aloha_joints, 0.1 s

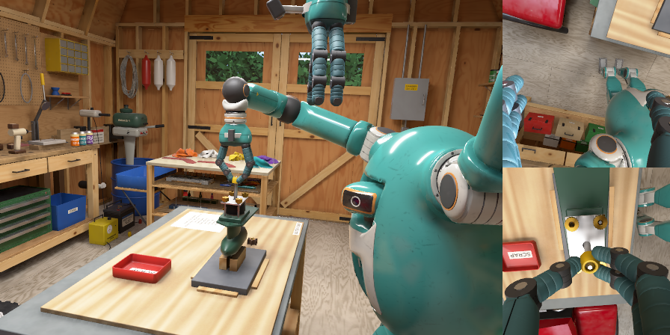R joints 107 55 -73 94 -70 97 75, 455 -123 285, -4 2 -100, -98 20 4, 10, tips 0 -13 144, 12 14 146, -12 15 147. L joints 8 144 29 88 -33 108 -65, 306 317 503, 0 0 -100, 0 -100 0, 126, tips 0 75 145, 12 -74 147, -12 -74 147. Torso joints 480. Base. Camera 384 862 485, 3 -98 -17, -100 -4 5
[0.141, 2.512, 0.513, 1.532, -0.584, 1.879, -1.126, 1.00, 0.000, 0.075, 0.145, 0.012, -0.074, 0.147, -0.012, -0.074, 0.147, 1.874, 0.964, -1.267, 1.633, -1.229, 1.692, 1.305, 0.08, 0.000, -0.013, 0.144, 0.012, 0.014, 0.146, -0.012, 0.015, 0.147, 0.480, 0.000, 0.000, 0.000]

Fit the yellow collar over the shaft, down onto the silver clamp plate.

[0.147, 2.512, 0.514, 1.530, -0.584, 1.882, -1.124, 1.00, 0.000, 0.075, 0.145, 0.012, -0.074, 0.147, -0.012, -0.074, 0.147, 1.868, 0.965, -1.270, 1.643, -1.234, 1.685, 1.309, 0.00, 0.000, 0.000, 0.139, 0.012, 0.003, 0.142, -0.012, 0.001, 0.142, 0.479, 0.000, 0.000, 0.000]
